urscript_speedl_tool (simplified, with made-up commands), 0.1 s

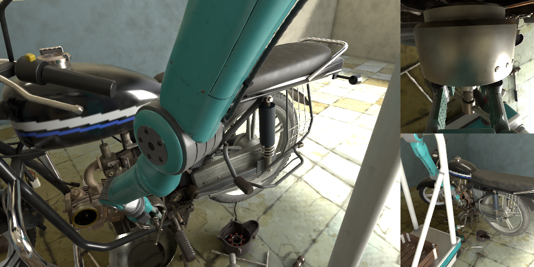R -199 660 586, 24 89 40, 79 -42 44, 29. Camera 1039, -3 49 87, 100 5 0

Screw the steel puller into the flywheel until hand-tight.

speedl(in_tool([-0.008, 0.004, 0.004, 0.83, -0.03, 0.19]), a=5)
rq_move(253)
